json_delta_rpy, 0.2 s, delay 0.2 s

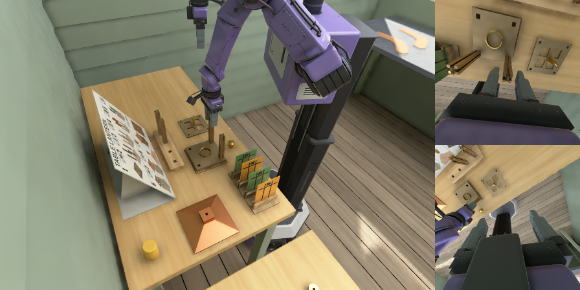R 395 -154 390, 0 0 -100, 0 -100 0, 94. L 367 49 148, 0 0 -100, 35 -94 0, 36. Base. Camera 428 821 806, -8 -69 -72, -100 9 2

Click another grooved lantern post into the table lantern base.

{"left": {"position": {"x": 41.8, "y": -3.7, "z": 16.0}, "grip": 0.45}}
